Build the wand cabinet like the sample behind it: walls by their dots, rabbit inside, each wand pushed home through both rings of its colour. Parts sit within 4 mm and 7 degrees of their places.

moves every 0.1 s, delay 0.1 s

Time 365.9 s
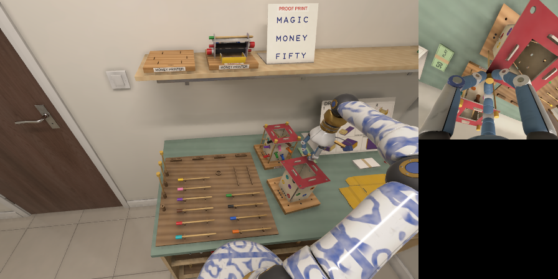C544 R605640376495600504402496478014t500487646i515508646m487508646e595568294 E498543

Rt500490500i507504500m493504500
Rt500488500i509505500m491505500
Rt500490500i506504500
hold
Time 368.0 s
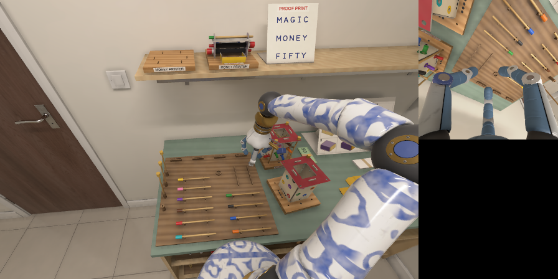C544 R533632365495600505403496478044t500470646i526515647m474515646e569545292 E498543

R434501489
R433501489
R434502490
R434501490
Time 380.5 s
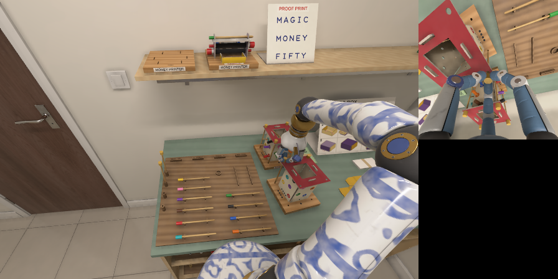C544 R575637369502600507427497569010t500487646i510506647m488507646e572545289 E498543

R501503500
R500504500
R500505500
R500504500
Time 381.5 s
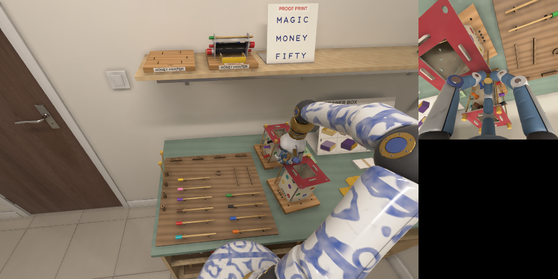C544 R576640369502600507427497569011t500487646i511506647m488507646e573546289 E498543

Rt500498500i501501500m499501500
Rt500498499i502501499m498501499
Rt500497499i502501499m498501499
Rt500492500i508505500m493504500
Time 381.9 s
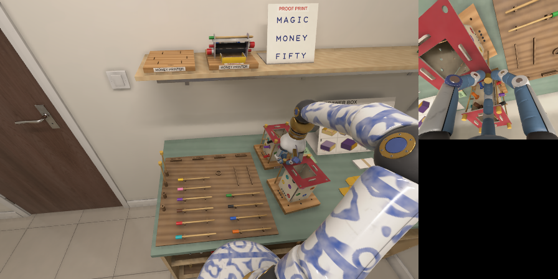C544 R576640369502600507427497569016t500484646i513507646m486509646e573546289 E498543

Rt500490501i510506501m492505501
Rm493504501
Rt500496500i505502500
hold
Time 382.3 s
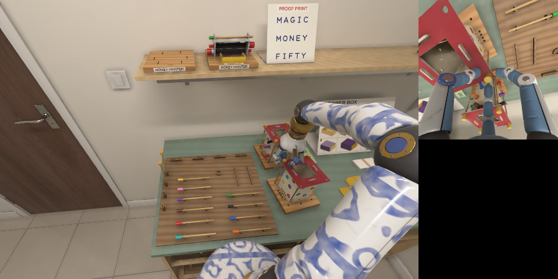C544 R576640369502600507427497569036t500474647i522513647m478513647e573546289 E498543

hold
R499494499t500496500i504502500m496502500
R498485499500499500500
R488483498500496500500
R470490498500493501500i501501500
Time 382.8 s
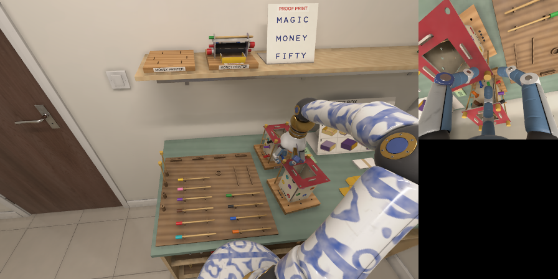C544 R575636369502600507427497568043t500471647i526514647m475515647e571544288 E498543

R452497499500490501500
R441501500500489500500
R434502500500488500500e485497509
R433502499500487501500
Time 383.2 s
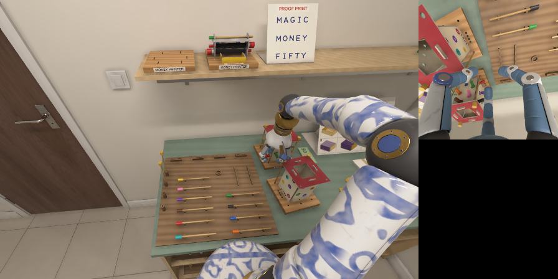C544 R553635368501600507417497556044t500470647i526515647m474515647e564542290 E498543

R434501498500486501500
R435500499500487501500
R433500499500487501500
R434500499500486501500
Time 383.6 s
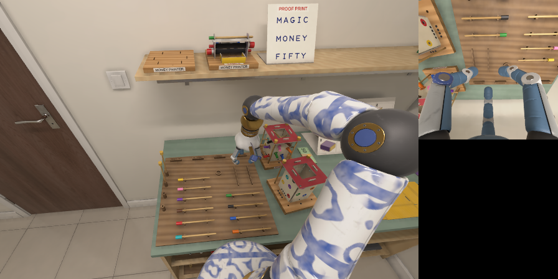C543 R524635367499600507408497539044t500470647i526515647m474515647e556542296 E498543

R435499499500486501500e483509523
R434499499500486501500e481512525
R435500500501487501500e477513526
R433500500501487501500
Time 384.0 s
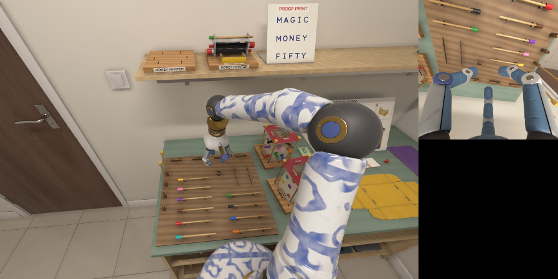C544 R496635367498600506402496519044t500470647i526515647m474515647e547547306 E498543

R434499499501487501500
R435499499501487501500
R436499499501488501500
R437499499501488501500
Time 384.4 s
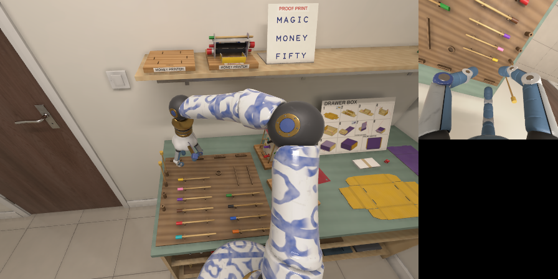C544 R467635366496600506400496500044t500470647i526515647m474515647e531554316 E498543

R446500499501489501500e466521516
R463504500501491501500
R479506500501494501500
R492503500
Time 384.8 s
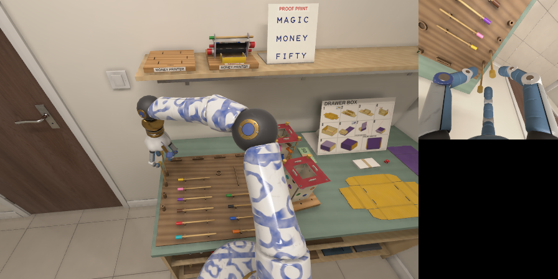C544 R447636366495600506401496485044t500470647i526515647m474515647e519562321 E498543

hold
hold
hold
R501509500t500505500i495497500m504497500
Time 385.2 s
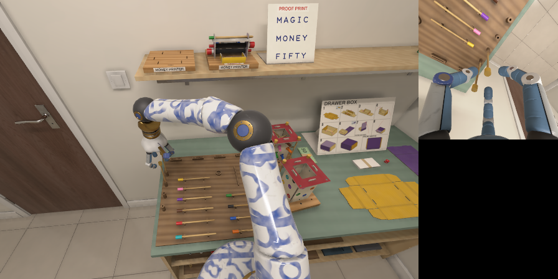C544 R446636366494600507401495484044t500470647i526515647m474515647e519562321 E498543

R502517500
R502514500t500505500i495497500m505497500
Rt500505500i495497500m505498500
Rt500505500i495497500m505498500
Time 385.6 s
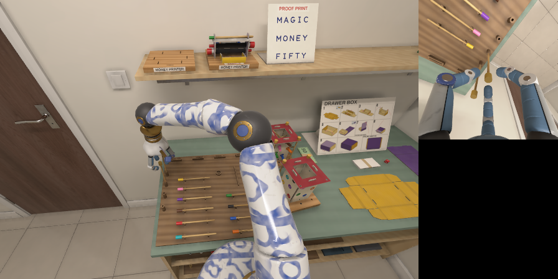C544 R446641366494600507401495484033t500476646i521512647m478512647e520563322 E498543

Rt500505500i495497500m505497500
Rt500505500i495497500m505497500
Rt500505500i495497500m505497500
Rt500505500i495497500m505497500
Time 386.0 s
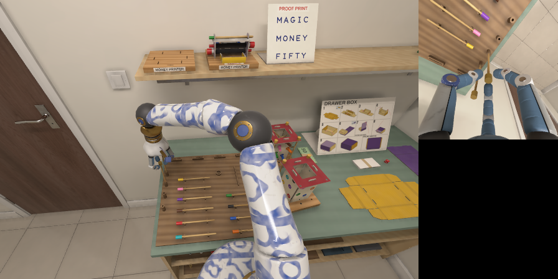C544 R446641366494600507401495484021t500482647i516509647m484510647e520563322 E498543

Rt500505500i494497500m505497500
Rt500505500i494497499m505497499
Rt500503500i498499499m501499499
Rt500504498i494496496m506496496
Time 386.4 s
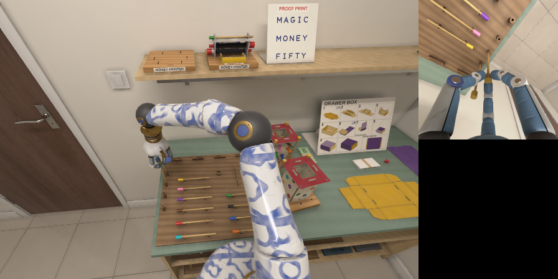C544 R446641366494600507401495484012t500487647i511507648m487507647e520563322 E498543

Rt500507496i488493493m512493494
Rt500510494i485491491m515491491
hold
Rm514492492
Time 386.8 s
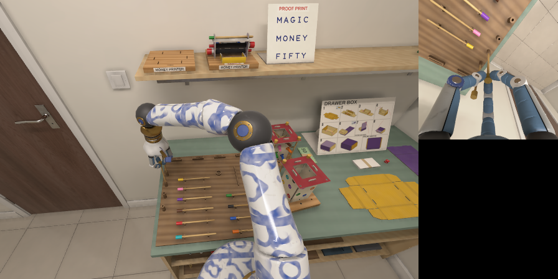C544 R446641366494600507401495484009t500487646i511505647m488507646e520563322 E498543

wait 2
R500487500
R501475500
R506471499500501500500
R513474498500503500500
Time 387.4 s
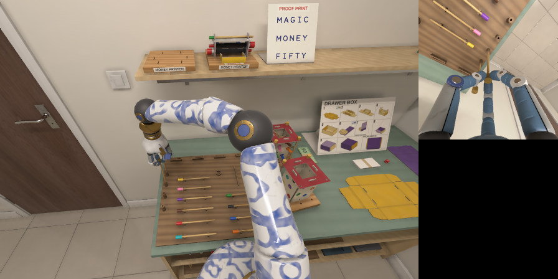C543 R447634366494600507401495484009t500487646i511505647m488507646e521560320 E498543

R529477496500505500500
R546479493500506500500e535476481
R557481493500506500500e541475476
R560483492499506499500
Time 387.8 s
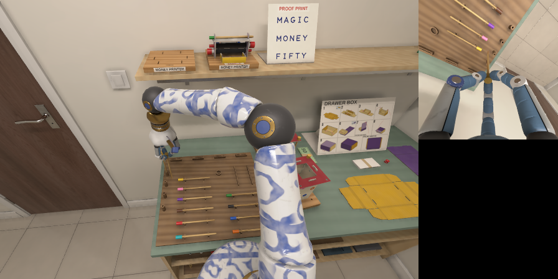C543 R461625364494599508401495491009t500487646i511505647m488507646e534550312 E498543

R561483491499507499500
R561483491499507499500
R562483492499507499500
R562484492499507500500e521484460
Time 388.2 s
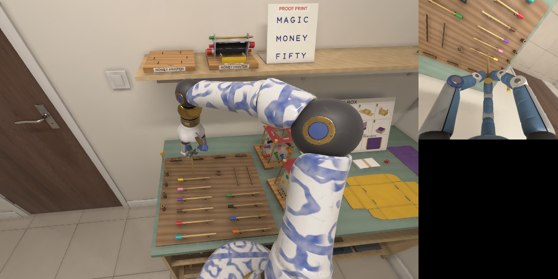C544 R488617360495600508400495501009t500487646i511505647m488507646e547540295 E498543

R561484492499508500500e515486460
R562484491499508499500e507487460
R561484491499508499500e501489463
R562484492499508499500e497491466
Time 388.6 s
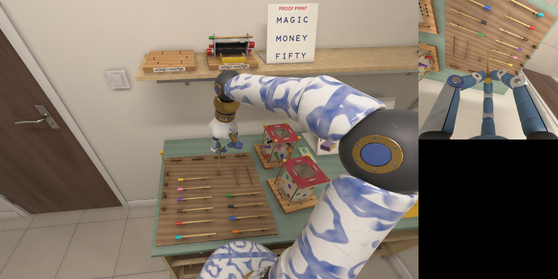C543 R513610357496600509401495512009t500487646i511505647m488507646e551534277 E498543

R563484492499508499500e495493472
R561484491499508499500e497496478
R561484491500508500500e503499483
R561484491500508500500
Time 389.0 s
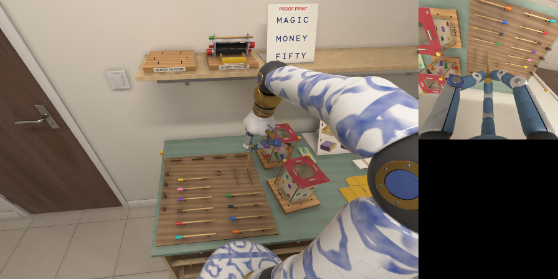C544 R540603354497600509403495524009t500487646i511505647m488507646e550532267 E498543

R561484492500508499500
R561484492500508499500
R561486493499507499500
R563489494499507499500
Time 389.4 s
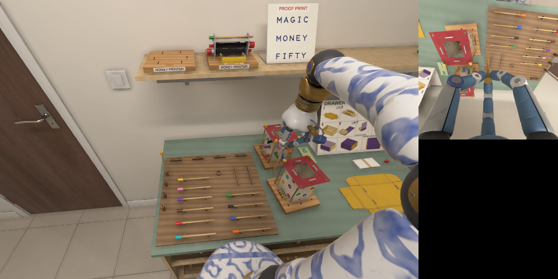C544 R566597350498600509407495535009t500487646i511505647m488507646e558534264 E498543

R564492496500507499500
R562496497500507499500t500510495i485493492
R560500498500506499500
R555504500500506499500
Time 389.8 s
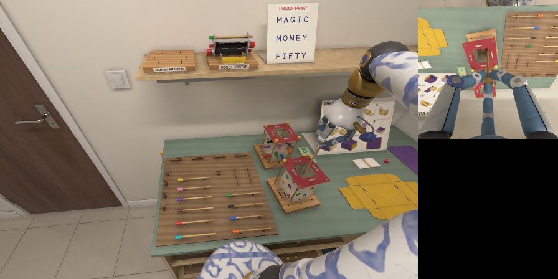C543 R594594349499600509411495545009t500487646i511506647m488507646e571539266 E498543

R539508500500505499500
R522511501500504499500
R509507501
hold
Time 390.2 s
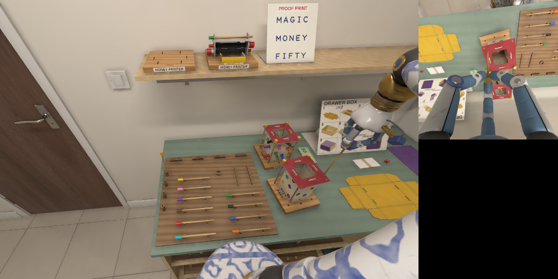C543 R608597348500600509414495550009t500487646i510506647m488506646e577542268 E498543

R500500500
hold
R500500500
R502501498
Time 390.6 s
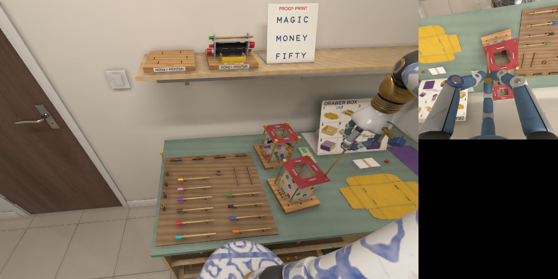C544 R609597348500600509414496550009t500487646i510506647m488506646e577542268 E498543

R504503496e504502496
R505503496
R505503496
hold
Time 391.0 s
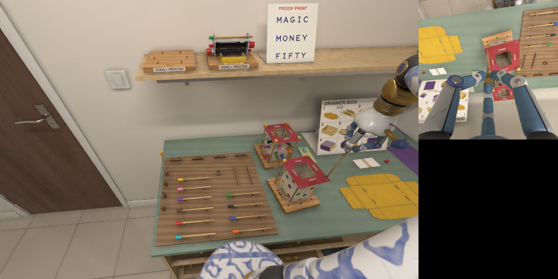C544 R610598347500600509414496550009t500487646i510506647m488506646e578543266 E498543

hold
R500500500
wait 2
R500501499
hold
R500502500m513493493
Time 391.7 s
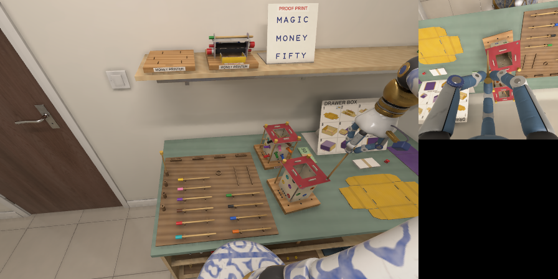C544 R611599346500600509414496550009t500487646i510506647m488506646e578543266 E498543

R500502500
R500503500
R500502500
hold
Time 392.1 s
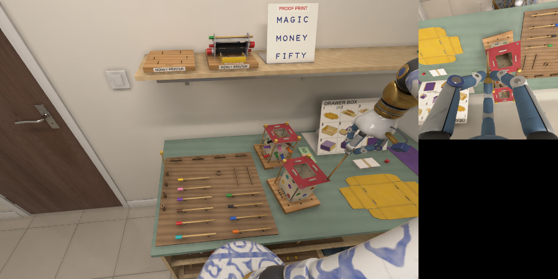C543 R611600346500600509414496550009t500487646i510506647m488507646e579543266 E498543

hold
R501507503499500501500
R502515504498500501500
R502526504498500501500
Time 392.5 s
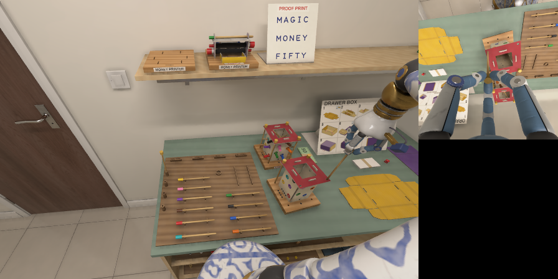C543 R611602347500600508414496551009t500487646i510506647m488507646e580544268 E498543

R500533501
R500539500
R500542500
R500543500e512508500
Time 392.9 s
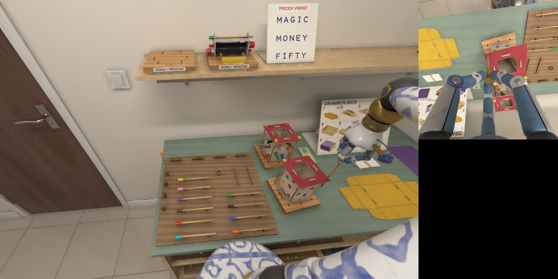C543 R611617348499600507414496551009t500487646i510506647m488507646e584547268 E498543

R500542500e513509501
R500535499e510508502
R500526500e507506502
R500514500e504504501
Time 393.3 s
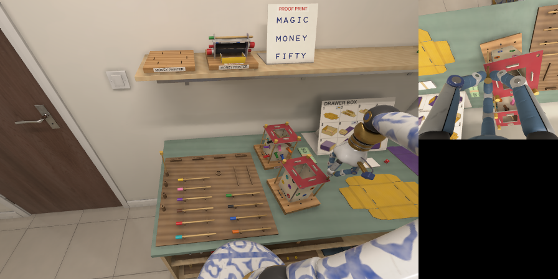C544 R611634348499600506414496551009t500487646i510506647m488507646e588550269 E498543

hold
hold
hold
hold
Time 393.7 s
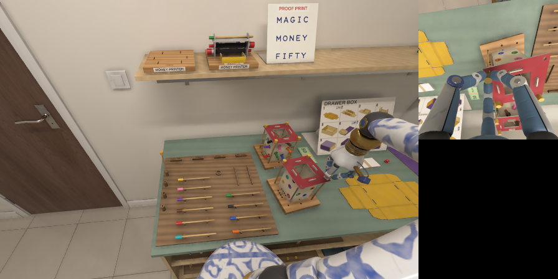C544 R611636348499600507414496551009t500487646i510506647m488507646e589551269 E498543

R500501500
R500503500
R500504500
R500503500
R500502500
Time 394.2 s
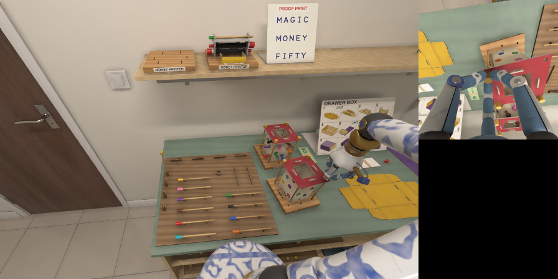C544 R611638348499600507414496551009t500487646i510506647m488507646e589551269 E498543

R500503500
R500504500
R500505500
hold
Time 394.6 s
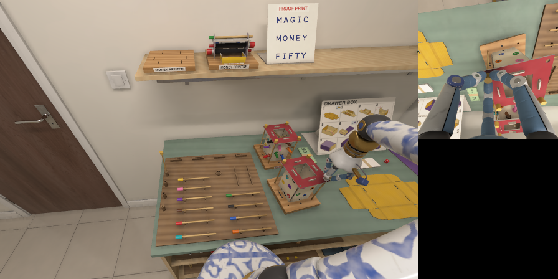C544 R611639348499600507414496551009t500487646i510506647m488507646e590551269 E498543

hold
hold
Rt500505497i493496496m507497497
Rt500501500i499500500m501500500
Rt500499500i501500500m499500500
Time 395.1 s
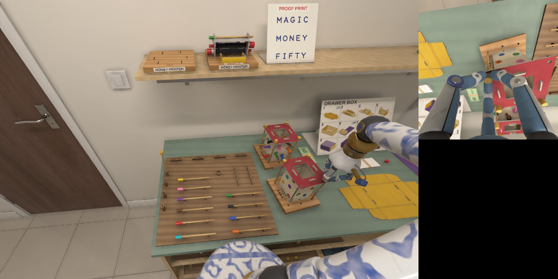C544 R611640348499600507414496551010t500487646i511506647m488507647e590551270 E498543

Rt500498500i501501500m499501500
Rt500498499i501501499m498501499
Rt500497499i502501499m498501499
Rt500492500i508505499m493504499
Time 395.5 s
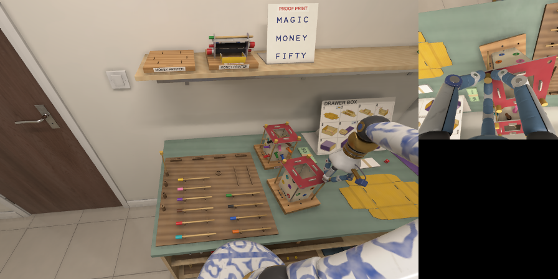C544 R612640348499600507414496551015t500484646i513507647m486508646e590551270 E498543

Rt500490501i510506500m492505500
hold
hold
hold
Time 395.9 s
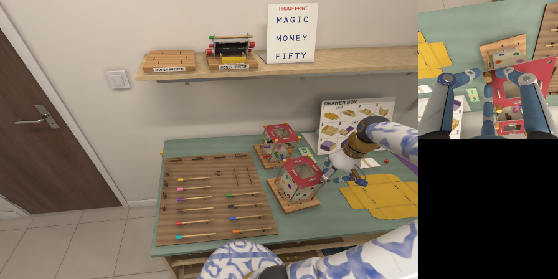C544 R612640348499600507414496551035t500474647i522513647m478513646e590551270 E498543

hold
R500495500t500495500i504502500m496502500
R499485499
R489482501500498500500i503502500
R472487505500496500500t500499500
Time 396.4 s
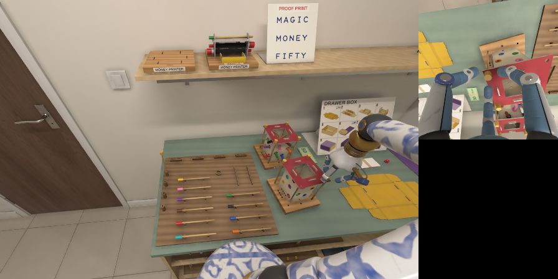C544 R611636347499600507414496551043t500470647i525514647m475514646e587549269 E498543

R456493509500495500500
R443496511500494500500e482488506
R438499512500494500500e483490508
R435500513500494500500
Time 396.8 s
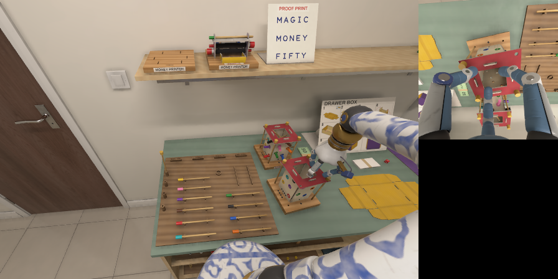C543 R591633351499600507410496544044t500470647i526515647m474515646e580544271 E498543

R435500513500493501500
R436500513500493501500
R437501514500493501500
R436501514501493501500e488500522
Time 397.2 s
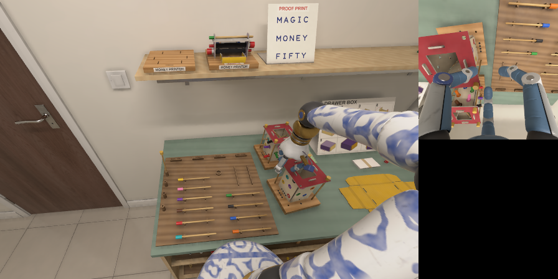C543 R563633357499600507406497535044t500470647i526515647m474515646e571541279 E498543

R436501514501492501500e489502524
R436501513500492501500e487504527
R436501514500493501500e485506529
R435500514501493501500e483507531
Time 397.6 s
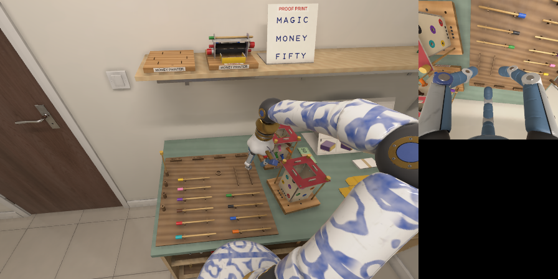C544 R535634362498600506403496524044t500470647i526515647m474515646e565543290 E498543

R435500514501492501500e481509533
R437500513501492501500e479511534
R436500514501492501500e475514534
R436500514501493501500e471516534
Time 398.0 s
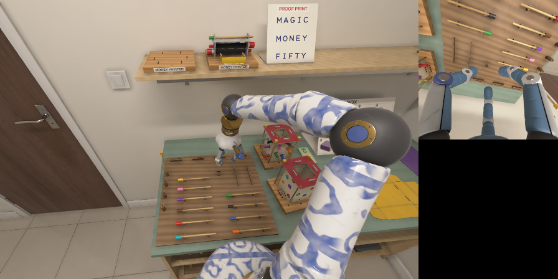C544 R507634368496600507401496512044t500470647i526515647m474515646e555548305 E498543

R436501513501493500500e467518533
R435500513501493500500
R436500514501493501500
R436499514501494501500
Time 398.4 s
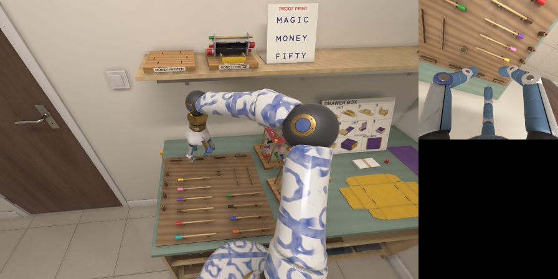C544 R479634374496600506400496502044t500470647i526515647m474515646e539557319 E498543

R436499514501494501500
R438500513502494501500
R449503511502494501500
R464505508501495501500
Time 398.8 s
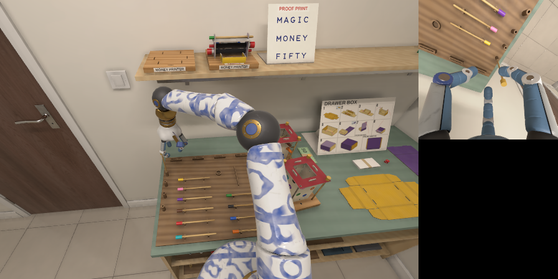C544 R452634379495600507400495493044t500470647i526515647m474515646e517568326 E498543

R480505506501497501500
R493503503e495507503
hold
hold
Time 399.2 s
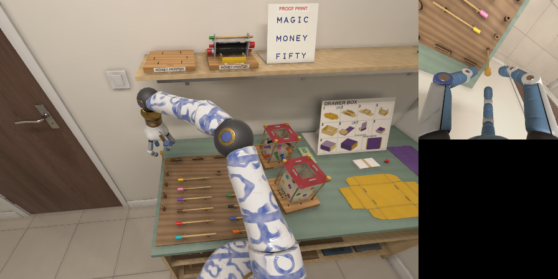C544 R444636381494600507401495489044t500470647i526515647m474515646e512572327 E498543

R501499501
R501504500t500506500i495497500m504498500
R502513499
R502515499t500506500m504498500
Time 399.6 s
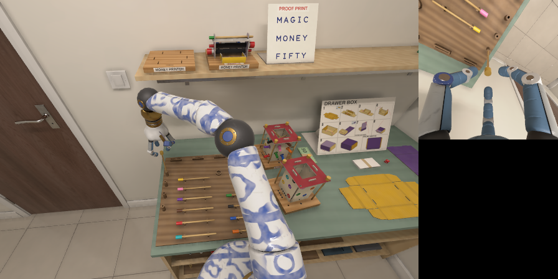C544 R444638381494600507401495489040t500473647i524514647m476514646e513572328 E498543

R501508500t500502500m501499500
Rt500505498i494497498m506497498
R500500499t500501500i499499500m502499500
Rt500505500i496498500m503498500
